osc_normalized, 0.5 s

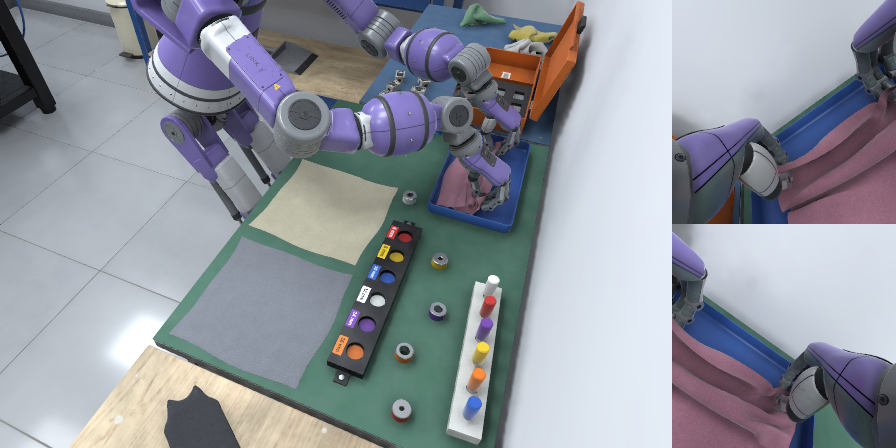R 654 -98 31, 1 0 -100, 100 0 1, 1, tips 16 42 121, 21 57 124, 4 59 124, -12 56 122. L 647 87 29, 1 1 -100, -100 0 -1, 3, tips 16 -41 121, 21 -57 124, 4 -60 124, -13 -57 122. Base. Camera 649 -899 731, -27 63 -73, 92 39 0

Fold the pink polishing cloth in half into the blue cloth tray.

[-0.034, -0.001, 0.131, 0.004, -0.030, -0.001, 1.00, 0.000, 0.000, 0.000, 0.000, 0.000, 0.000, 0.000, 0.000, 0.000, 0.000, 0.000, 0.000, -0.023, 0.001, 0.129, 0.000, -0.030, 0.001, 1.00, 0.002, -0.019, 0.002, 0.002, 0.018, 0.002, 0.000, 0.014, 0.001, 0.000, 0.012, 0.000, 0.000, 0.000, 0.000]
